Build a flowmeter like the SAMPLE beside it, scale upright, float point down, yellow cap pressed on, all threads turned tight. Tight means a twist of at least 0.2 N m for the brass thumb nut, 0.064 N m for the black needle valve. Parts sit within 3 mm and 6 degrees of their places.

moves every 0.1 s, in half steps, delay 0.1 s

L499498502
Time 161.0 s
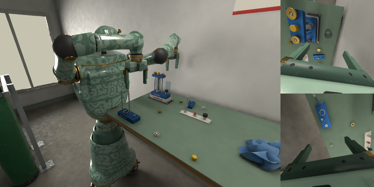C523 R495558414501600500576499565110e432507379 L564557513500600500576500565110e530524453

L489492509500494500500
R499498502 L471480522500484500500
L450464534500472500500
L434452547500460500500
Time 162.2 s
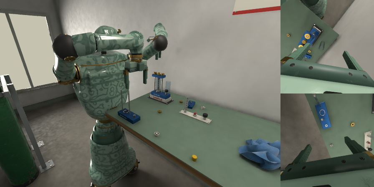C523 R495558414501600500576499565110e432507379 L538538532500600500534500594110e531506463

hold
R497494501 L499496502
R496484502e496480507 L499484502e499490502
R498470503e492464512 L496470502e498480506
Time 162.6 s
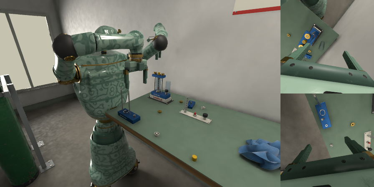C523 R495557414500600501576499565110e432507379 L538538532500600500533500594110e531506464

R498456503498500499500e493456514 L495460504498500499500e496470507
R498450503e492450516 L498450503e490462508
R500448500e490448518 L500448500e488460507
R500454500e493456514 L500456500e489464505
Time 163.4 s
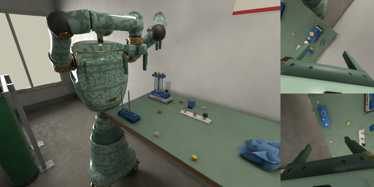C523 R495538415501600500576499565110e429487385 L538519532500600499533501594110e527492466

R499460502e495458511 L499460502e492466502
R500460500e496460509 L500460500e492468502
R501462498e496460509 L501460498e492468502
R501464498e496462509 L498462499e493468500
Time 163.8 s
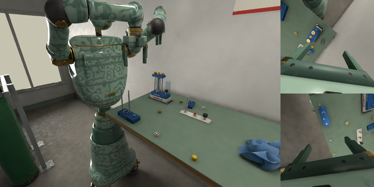C523 R495529415501600500576499565110e428478388 L538510532500600499533500594110e525484467

R500470500e498466506 L498468499e496474499
R500480500e499474502 L501480498500500500500e501484498
R500494500502500501500e500488500 Le501496498
hold
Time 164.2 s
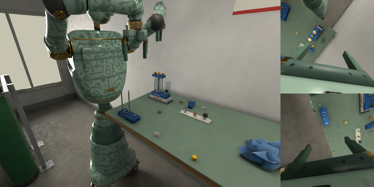C523 R495523415501600500576499565110e427471389 L538504532500600500533500594110e525478467

hold
hold
hold
L498498503502498501500
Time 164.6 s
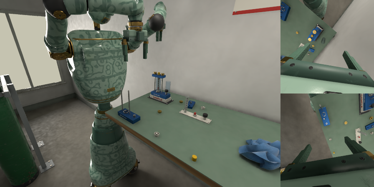C523 R495524414500600501576499565110e427470389 L538504532500600500534500594110e525478467

L494498516504490501500
R500498500 L480498540511470502500
L461498568517448504500
L447492582524434504500e568536553
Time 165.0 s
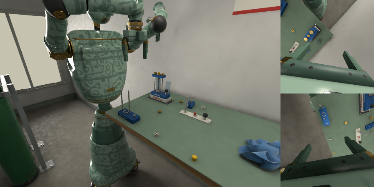C523 R495524414500600501576499565110e427470389 L535504538498600505518495598110e529480469

L436486580529428503500e565538561
L436482563529434503500
L449484540525450502500
L469490520513474502500
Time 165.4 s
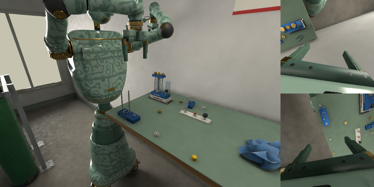C523 R495523414500600501576499565110e427470389 L522501553489597522469476592110e543488482

L488496507504492501500
L497498501502498501500
hold
hold
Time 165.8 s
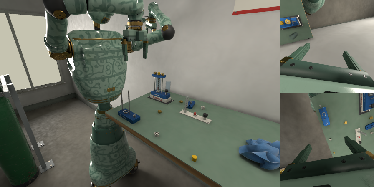C523 R495523414500600501576499565110e427470389 L520500554487596526462471588110e546491485

hold
L496496502
L491488503503498502500
L481478504508494503500
L473470504511490505500
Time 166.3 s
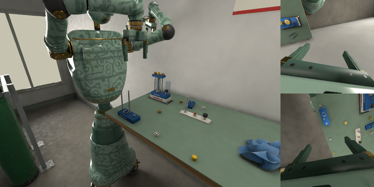C523 R495523414500600501576499565110e427470389 L519499555486595526462470587110e546491486

L464462503514488507500e508500517
L457454500516484508500e511502519
L450446493519480511500e510500524
L443438484523478513500e512504525
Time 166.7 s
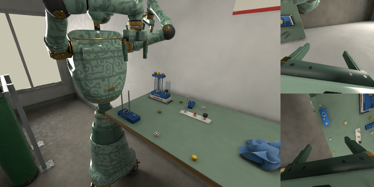C523 R495523414500600501576499565110e427470389 L512491555479591534455459580110e547491489

L437434472524474514500e513504528
L431432459525468517500e514504533
L428430442527464518500e515508534
L432432423527460518500e515506539
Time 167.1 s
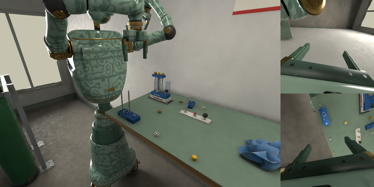C523 R495523414500600501576499565110e427470389 L498477549462581544446441560110e550491494

L436438402527454518500e515508539
L446448384528450519500e514510541
L457458370529448517500e514512543
L472468363529450517500e510504543
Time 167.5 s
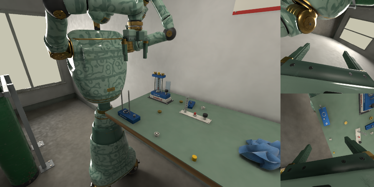C523 R495523414500600501576499565110e427470389 L484463527437565543440424526110e553492502

L483474363531456518500e508502539
L492478369533460522500e505500535
L494476376535464526500e503494528
L498472381536468532500e500488524
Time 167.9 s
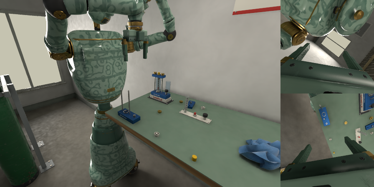C523 R495524414500600501576499565110e427470389 L480457497417545532449415487110e554493510

L504472380539468536500e500488522
L514474375538464537500e499490519
L531480369536458539500e498488521
L547492365536454536500e498488521
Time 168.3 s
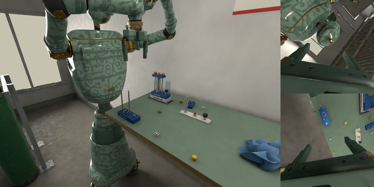C523 R495523414500600501576499565110e427470389 L482452470403514518479414453110e554490513

L560504367535452533500e498490521
L572518375536450529500e498488518
L578532384535454523500e496486517
L577540400535458516500e494480513
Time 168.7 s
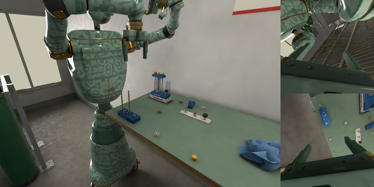C523 R495523414500600501576499565110e427470389 L495453441402489484520430432110e554488517

L569546419535464509500e492476509
L559546438535472505500e489472505
L547542455536480500500e486464500
L537538470534486496500e485464497
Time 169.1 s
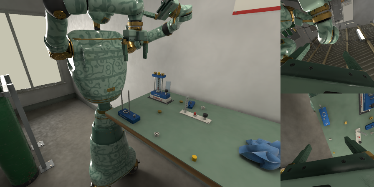C523 R495524414500600501576499565110e427470389 L511463423411489455544452424110e552483518

L531532480531488494500e485466497
L526528486529490493500e484468499
L524522492526490493500e484470499
L519516496522492493500e486474500
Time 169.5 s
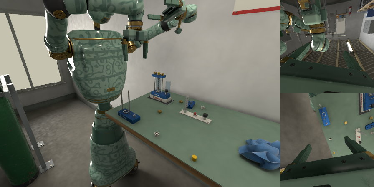C523 R495523414500600501576499565110e427470389 L519471418416504446550469419110e549476518

L516510498516494494500e488480499
L512508501512496496500e491484499
L507506500508498498500
L503500499503498499500
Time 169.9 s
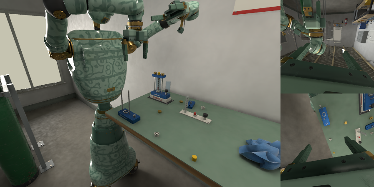C523 R495523414500600501576499565110e427470389 L523474417419514443554478418110e546471518

L500500500
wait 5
L499498502
hold
hold
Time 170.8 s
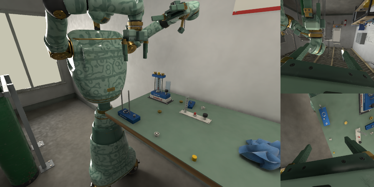C523 R495523414500600501576499565110e427470389 L523474417420515443554479419110e546471518

hold
L498502499501500498500
L501514496505500496500
L503528492511500495500e505510489
L507544486514498493500e513524485
L512560482519496489500e515528478
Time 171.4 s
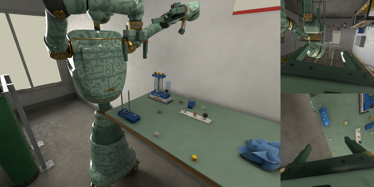C523 R495523414500600501576499565110e427470389 L524479416420521443554482418110e546471516

L517574478525494488500e515534474
L525584473528492487500e517544471
L535594470529488486500e517548468
L546604468530482484500e516552470
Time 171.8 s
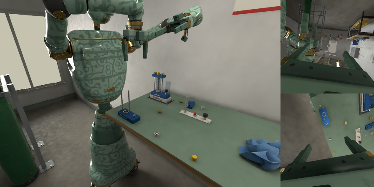C523 R495523414500600501576499565110e427470389 L529496410426539445557493418110e550479511

L556610468530476484500e515560474
L568614471530470484500e515568474
L578620473530464484500e515572478
Re500500500 L588622477529458486500e510576482
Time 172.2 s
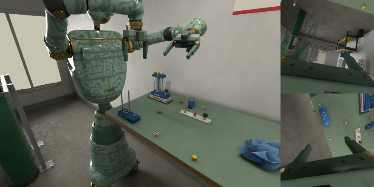C523 R495524414500600501576499565110e427470389 L543521403443560443573504431110e553493504

L594622486526454486500e507578486
L597622495525452488500e502576494
L599620507524448490500e499576497
L599618518521448490500e498574499
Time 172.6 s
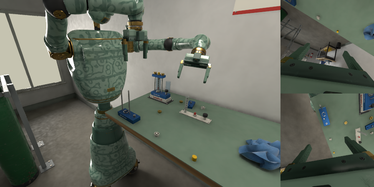C523 R495523414500600501576499565110e427470389 L565548401469575441592508462110e554510500

L595612528520450492500e493570503
L588604538518452491500e493562507
L576596544517454492500e493556510
L565582546514460493500e492548512
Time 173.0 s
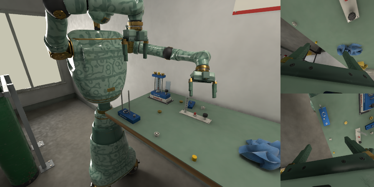C523 R495523414500600501576499565110e427470389 L585573408495585447600506500110e553525501

L555568544513468492500e492540509
L540552537509474494500e493530507
L527536528508482496500e494520506
L515520517505490496500
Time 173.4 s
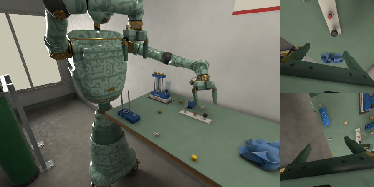C523 R495523414500600501576499565110e427470389 L596587417510589455597501524110e551535503

L506506506501496498500
hold
hold
L498514499500500500467
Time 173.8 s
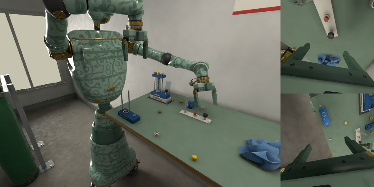C523 R495523414500600501576499565110e427470389 L597589418512589456596500527110e551536503

L498530499500500500460
L498534499500500500460
L498532499500500500478
L499530502
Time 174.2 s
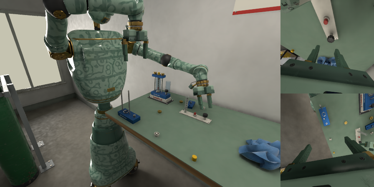C523 R495523414500600501576499565110e427470389 L597595418512589456596500527048e550538502

L499526502
L500514500
hold
hold
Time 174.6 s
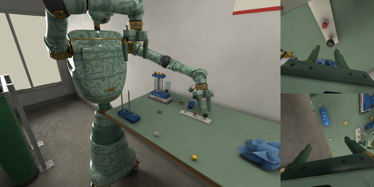C523 R495523414500600501576499565110e427470389 L597600418512589456596500527048e549541500

L499498502
L501500503
L505510503
L509520501499500497493
L507528500
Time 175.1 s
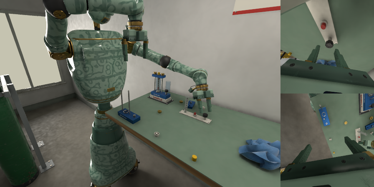C523 R495523414500600501576499565110e427470389 L598602418512589456596500527048e548541500

L503530502500500500493
L501520503
L500506500500500500487
hold
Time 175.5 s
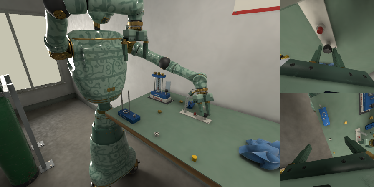C523 R495523414500600501576499565110e427470389 L599607418512589456596500527026e546543497

hold
hold
L500494500500500500493
L500472500500500500504
L494448501
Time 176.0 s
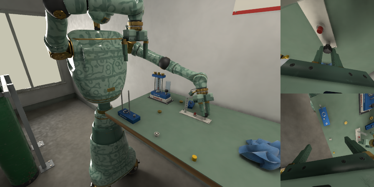C523 R495523414500600501576499565110e427470389 L599606418512589457596500527026e546543497

L473450501500506500500
L443464503503512499500
L414468502504520501500
L392466502503530502500
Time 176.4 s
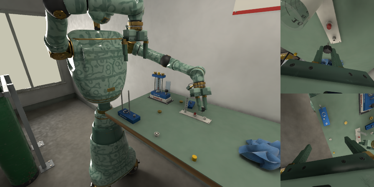C523 R495523414500600501576499565110e427470389 L591596418511589457598498521026e550540504

L380468503503536502500
L377472504505536503500
L375478503505536503500
L376480501503536502500
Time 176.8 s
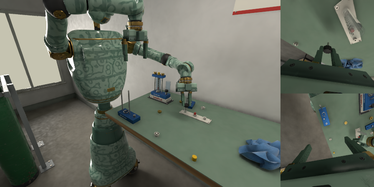C523 R495523414500600501576499565110e427470389 L565590419499591458600499496026e552538513

L375484503502536501500
L374488502501538503500
L374492502498538503500
L375496503498536503500
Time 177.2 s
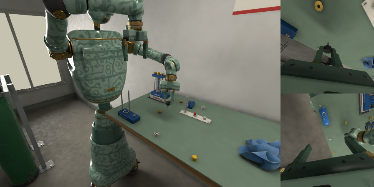C523 R495523414500600501576499565110e427470389 L538587419488591461595499469026e552539513

L375500503498536503500
L375506503498536503500
L378514502496532502500
L385520502496528502500
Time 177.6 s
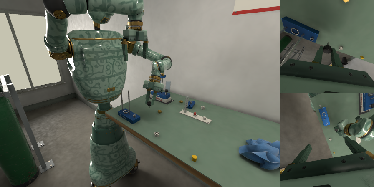C523 R495523414500600501576499565110e427470389 L510588419476590464583500445026e550542508

L407522502498516503500
L431524502499506502500e484520477
L463524501
L484524502
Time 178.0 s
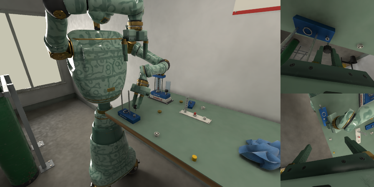C523 R495523415500600501576499565110e427470389 L493593419472589465577499436026e545548501

R498500499 L500500500500500500500
hold
hold
hold
hold
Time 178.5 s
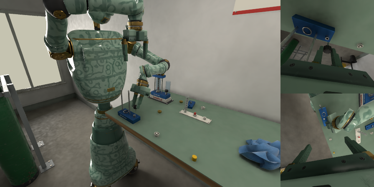C523 R495523415500600501576499565110e427470389 L493593419473589464577498436026e545548501

L500500500500500500500
Le504492498
hold
Le507484497
hold
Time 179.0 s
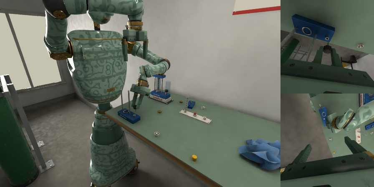C523 R495523414500600501576499565110e427470389 L493593419472589464577498436026e546547500

hold
hold
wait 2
Le508482496
Le514462490
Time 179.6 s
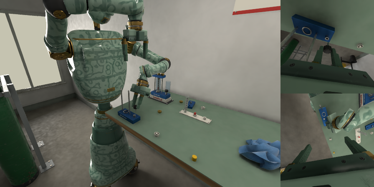C523 R495523414500600501576499565110e427470389 L493593419472589464577498436026e547545500

Le513456487
L499500502e512460489
Le507476493
hold
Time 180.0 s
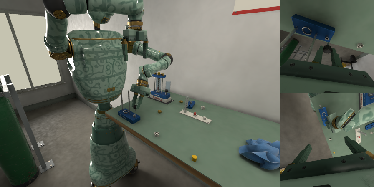C523 R495523414500600501576499565110e427470389 L493593419473589464577498436026e549536498

hold
L497502501
L491516499
L486530500
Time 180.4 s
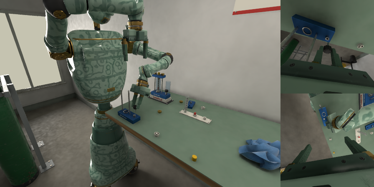C523 R495523414500600501576499565110e427470389 L493593419473589464577498436026e550536497

L490524501
L497514501
L500508500
L500508500
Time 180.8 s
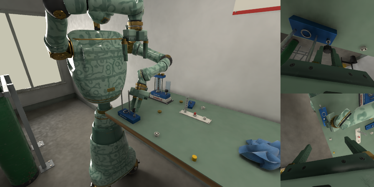C523 R495523414500600501576499565110e427470389 L491598418473589464577498436026e548539497

L499510502
L499512502
L500514500
L500510500500506500500
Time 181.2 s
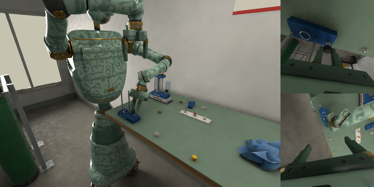C523 R495523414500600501576499565110e427470389 L491601418472589464577498436026e548540497

L499502502500544500500
L498502503501584498500e501458460
L499502504501600498500
L501504503499602497500
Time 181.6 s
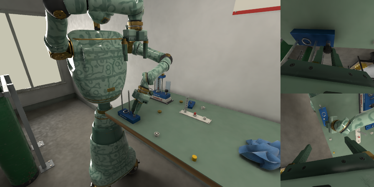C523 R495523415500600501576499565110e427470389 L491602419460589480543500410026e548537493

L501504503498606499500
L502504504498612499500
L502506504498614499500
L503506502497614501500
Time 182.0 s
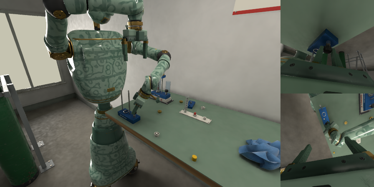C523 R495523415500600501576499565110e427470389 L491601420459589518462501407026e540530476

L503506502497614501500
L503506502497614501500
L504506501499584502500
L503506499499538502500
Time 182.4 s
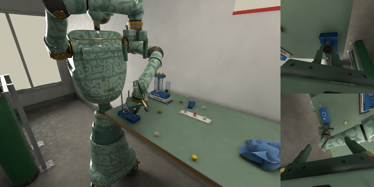C523 R495523414500600501576499565110e427470389 L492601420487589544406503466026e525522458

L501506498497510501500
hold
L501506498497500501510
L498504499498470499509
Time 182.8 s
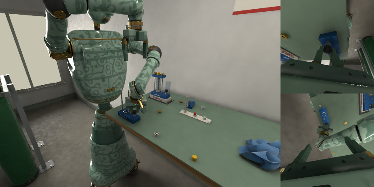C523 R495523415500600501576499565110e427470389 L492601420490589545403502475026e521521456

L497500498498424499500
L498494499497394501500
L498494499497386501500
L497496498500386500500
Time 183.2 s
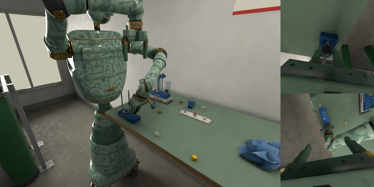C523 R495523414500600501576499565110e427470389 L492601420468590530435501424035e531525464

L497498498500386500500
L498498496500386500500
L499498497500388500500e536534582
L498498499500390500500e516566583
